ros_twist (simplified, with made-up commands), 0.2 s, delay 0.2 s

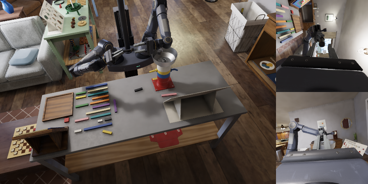R 421 -72 420, 3 93 37, 100 0 -9, 11. L 420 27 420, 0 -100 -1, -9 -1 100, 40. Base. Camera 1373 -90 1151, -62 6 -78, 20 98 -8

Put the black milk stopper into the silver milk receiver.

right_twist: {linear: {x: 0.000, y: 0.000, z: 0.000}, angular: {x: 0.00, y: 0.00, z: 0.00}}
right_gripper: {position: 0.000}
left_twist: {linear: {x: -0.003, y: -0.029, z: 0.000}, angular: {x: 0.00, y: 0.00, z: 0.00}}
left_gripper: {position: 0.040}
cmd_vel: {linear: {x: 0.000, y: 0.000}, angular: {z: 0.00}}
